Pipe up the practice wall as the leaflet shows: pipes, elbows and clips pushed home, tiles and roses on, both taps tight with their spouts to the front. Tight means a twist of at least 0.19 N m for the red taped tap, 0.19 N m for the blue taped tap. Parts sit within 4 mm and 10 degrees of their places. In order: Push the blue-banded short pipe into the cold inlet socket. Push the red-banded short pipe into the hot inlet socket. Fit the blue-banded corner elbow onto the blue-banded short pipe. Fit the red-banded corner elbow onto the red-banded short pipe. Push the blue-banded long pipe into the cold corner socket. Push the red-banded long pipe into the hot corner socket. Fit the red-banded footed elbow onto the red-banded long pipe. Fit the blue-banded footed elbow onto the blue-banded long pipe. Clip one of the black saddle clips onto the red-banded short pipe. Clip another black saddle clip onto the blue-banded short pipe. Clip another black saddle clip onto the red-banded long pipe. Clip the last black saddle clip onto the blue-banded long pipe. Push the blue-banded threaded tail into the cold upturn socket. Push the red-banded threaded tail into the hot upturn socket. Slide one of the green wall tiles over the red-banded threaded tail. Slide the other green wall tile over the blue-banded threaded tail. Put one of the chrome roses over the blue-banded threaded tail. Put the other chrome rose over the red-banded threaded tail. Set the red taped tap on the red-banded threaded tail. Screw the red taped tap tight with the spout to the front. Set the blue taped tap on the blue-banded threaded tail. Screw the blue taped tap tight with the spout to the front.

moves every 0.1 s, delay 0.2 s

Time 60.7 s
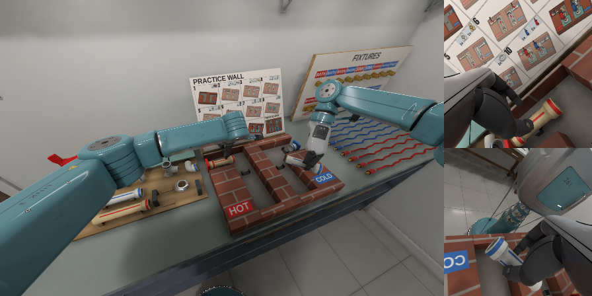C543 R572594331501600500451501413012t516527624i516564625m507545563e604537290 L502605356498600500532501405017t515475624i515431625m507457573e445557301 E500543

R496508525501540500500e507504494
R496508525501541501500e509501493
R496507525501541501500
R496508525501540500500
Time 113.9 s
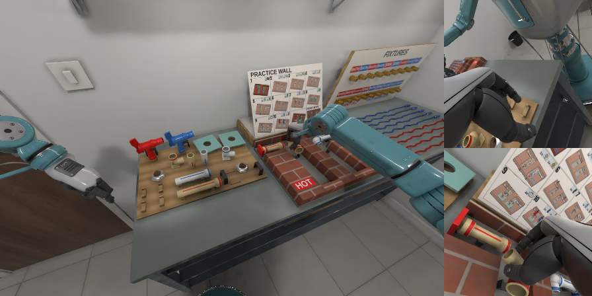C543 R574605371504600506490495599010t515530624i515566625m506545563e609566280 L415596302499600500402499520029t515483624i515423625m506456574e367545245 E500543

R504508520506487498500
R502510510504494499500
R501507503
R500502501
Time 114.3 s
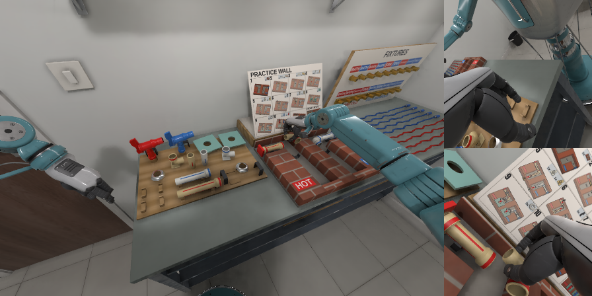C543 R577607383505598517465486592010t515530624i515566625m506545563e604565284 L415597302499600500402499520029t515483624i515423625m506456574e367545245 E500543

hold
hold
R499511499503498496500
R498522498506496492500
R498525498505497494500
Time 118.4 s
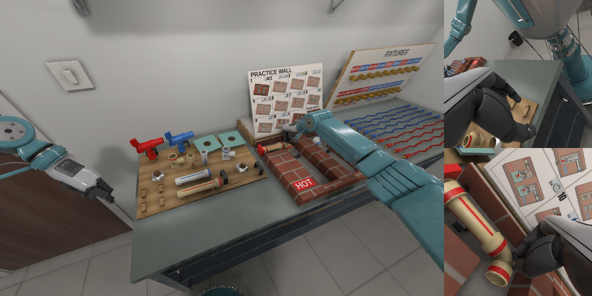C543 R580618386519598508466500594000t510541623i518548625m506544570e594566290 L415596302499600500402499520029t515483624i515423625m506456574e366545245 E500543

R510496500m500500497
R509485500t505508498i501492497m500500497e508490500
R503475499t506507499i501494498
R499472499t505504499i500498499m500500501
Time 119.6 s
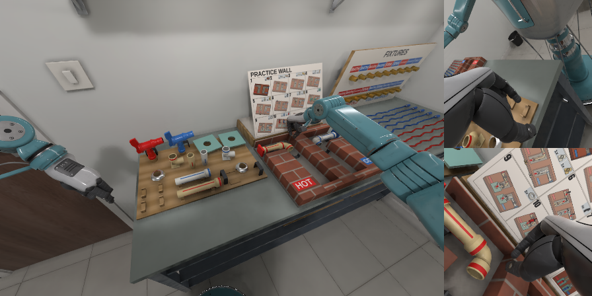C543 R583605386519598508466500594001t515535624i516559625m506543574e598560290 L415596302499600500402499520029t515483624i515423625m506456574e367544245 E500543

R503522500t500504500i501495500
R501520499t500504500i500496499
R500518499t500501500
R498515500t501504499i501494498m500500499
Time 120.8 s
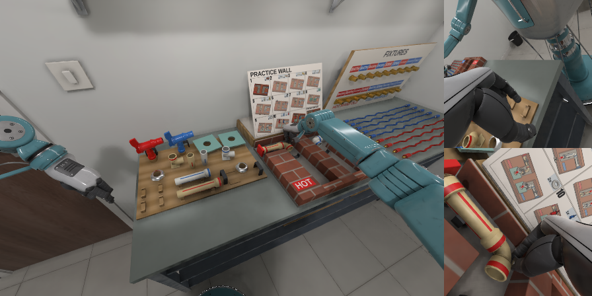C543 R581618386519598508466499594000t512541624i517550625m506543569e595565290 L415596302499600500402499520029t515483624i515423625m506456574e366545245 E500543

Rt503502500m500500503
Rt503505499i500498499m500500505
Rt504513496i502488496m500500501
Rt504511497i502490497m500500497
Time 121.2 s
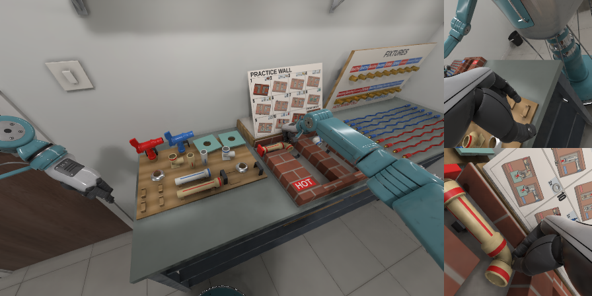C543 R580618387519598508466499594000t512541625i517552626m506544568e594565291 L415596302499600500402499520029t515483624i515423625m506456574e366545245 E500543

R503501500t504502500i500501500m500500499
R509499500t504503500i500499500m500500502
R510490500t504511496i501489496m500500501
R505478499t503513495i502486495m500501498
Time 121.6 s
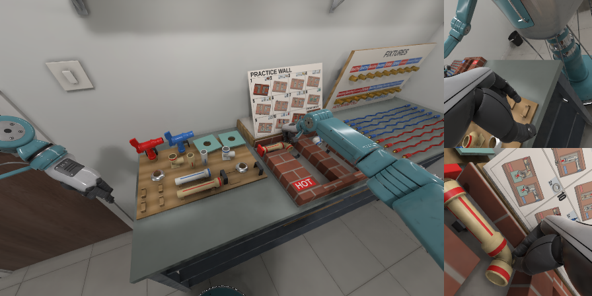C543 R580618387519598508465500594000t512542625i517551626m506544568e594565291 L415596302499600500402499520029t515483624i515423625m506456574e367545245 E500543

R500472499t503511496i502489496m500500498
R499473500t503502498i500497498m500500502
R500482500t503494500i499506500m500500505
R500492500t503493500i499509500m500500506
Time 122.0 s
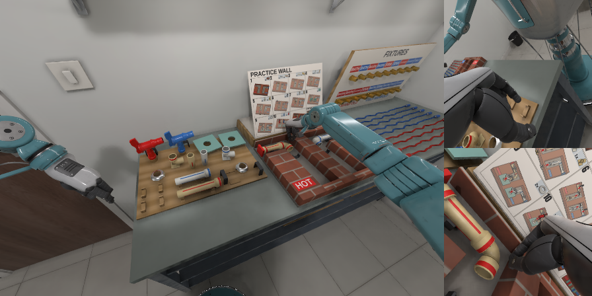C543 R583610386519598508465499594000t512542624i517551626m506544568e597563290 L415596302500600500402499520029t515483624i515423625m506456574e367545245 E500543

Ri499507500
R500500500
hold
R490499496t500494500i499506500
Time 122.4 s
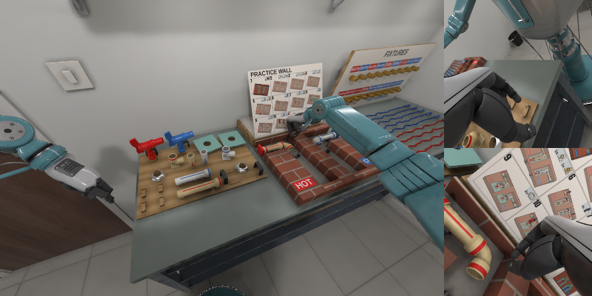C543 R583606386519598508466500594000t515536624i516558625m506544574e598561290 L415596302499600500402499520029t515483624i515423625m506456574e367545245 E500543

R475499489500500501500t500488500i500511500e505502496
R460499482499500502500t500488500i500512500e505504495
R449498477499500503500e502506497
R442498474498500504500
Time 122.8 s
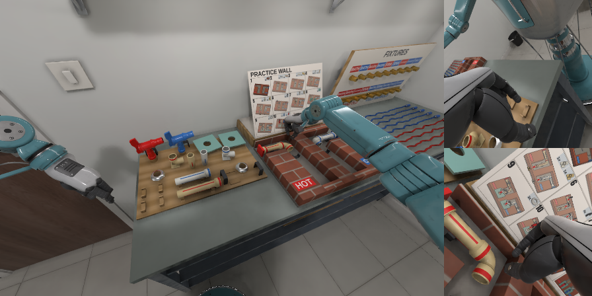C543 R578605384519598508466499594009t515530624i515564625m506544574e599561290 L415596302499600500402499520029t515483624i515423625m506456574e366545245 E500543

R440498473498500504500
R440498473499500503500
R441497473499500503500
R441498473498500503500
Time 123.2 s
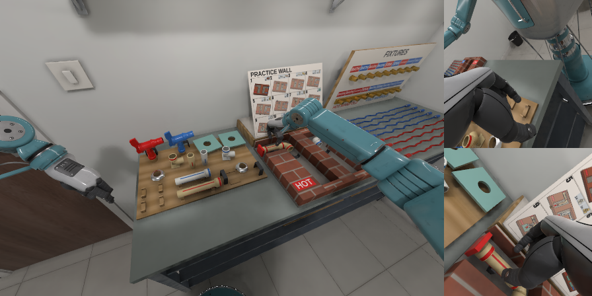C543 R554604373514599506466499594021t515522624i516572625m506544574e598564289 L415596302500600500402500520029t515483624i515423625m506456574e367544245 E500543

R440498473498500503500
R440498473498500503500e473504510
R441497473499500503500
R441497474499500504500
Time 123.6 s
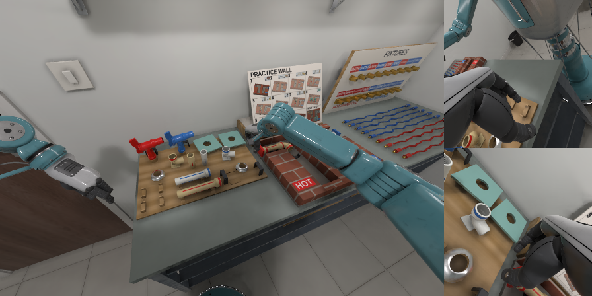C543 R529603362510599504466500594021t515522624i516572625m506544574e589568292 L415596302499600500402499520029t515483624i515423625m506456574e366545245 E500543

R441498473499500504500
R441498473499499503500
R441498473499499503500
R445500475498500503500e458500502
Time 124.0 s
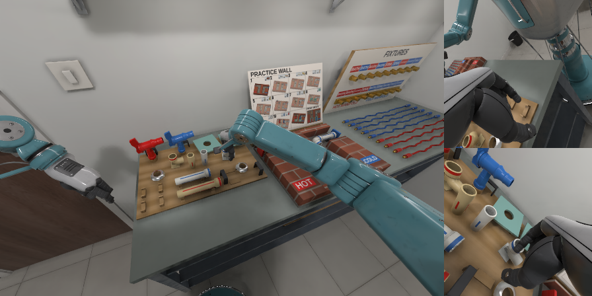C543 R503602350505600503466499594021t515522624i516572625m506544574e574570296 L415596301499600500402499520029t515483624i515423625m506456574e366544245 E500543

R451504478e463500500
R465510484500500502500e473504497
R481518491e487509495
R493516497
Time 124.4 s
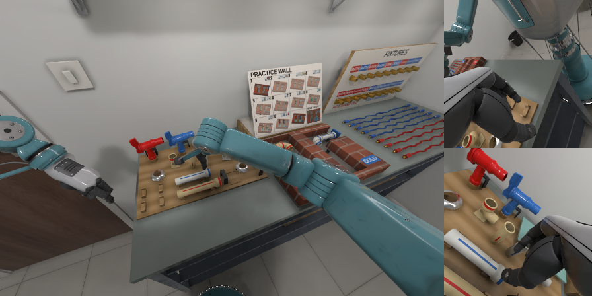C543 R480603340501600501466500594021t515522624i516572625m506544574e557571297 L415596302499600500402499520029t515483624i515423625m506456574e367545245 E500543

R498508499
hold
hold
R501502500
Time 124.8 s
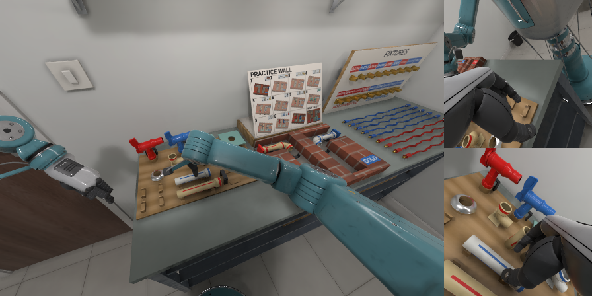C543 R474608337500600501466499594021t515522624i516572625m506544574e553574295 L415596301499600500402499520029t515483624i515423625m506456574e366544245 E500543

R500511501499500500500
R500520501
R500523500499499500500
R500521500
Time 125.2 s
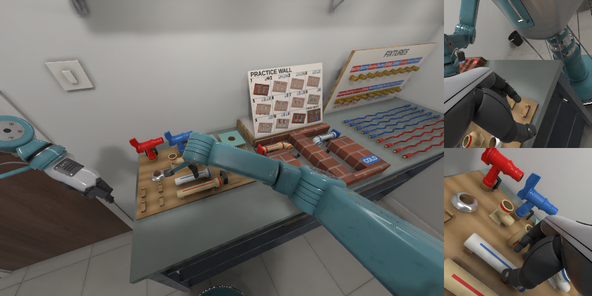C543 R474611337500600500466500594021t515522624i516572625m506544574e553574295 L415596301499600500402499520029t515483624i515423625m506456574e366544245 E500543

R500512500
hold
R500500500
Rt500503500i499499500
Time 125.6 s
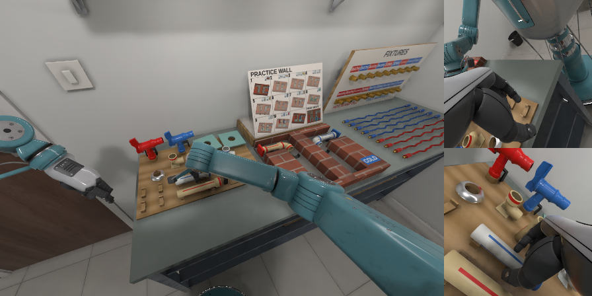C543 R474618337500600499465501594021t515522624i516572625m506544574e553578293 L415596301499600500402499520029t515483624i515423625m506456574e367544245 E500543

Rt500505500i499496500
Rt500505500i500496500
Rt500504500i500496500
Rt500504500i500496500
Ri500496500
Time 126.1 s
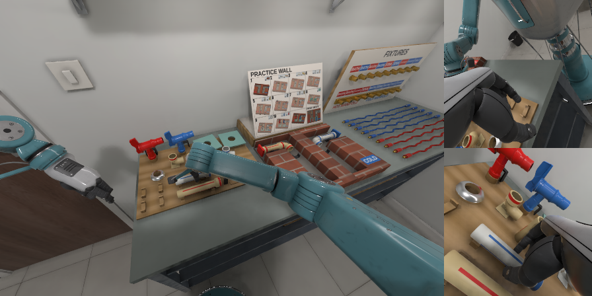C543 R474618337500600499465501594014t515527624i515569625m506544574e553578293 L415596301499600500402499520029t515483624i515423625m506456574e367544245 E500543

Rt500499500i500498500
Rt500503499i500497499m500500499
Rt500507498i501493498m500500497
Rt501511497i502491497
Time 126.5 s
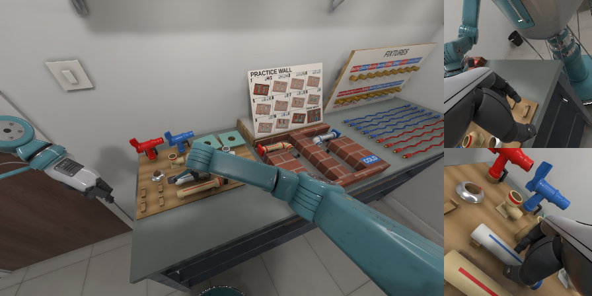C543 R474618337500600499465500594013t515527624i515567625m506544574e553578293 L415596301499600500402499520029t515483624i515423625m506456574e367544245 E500543

Rm500500497
Rm500500497
Rm500500497
Rm500500497
Rm500500497
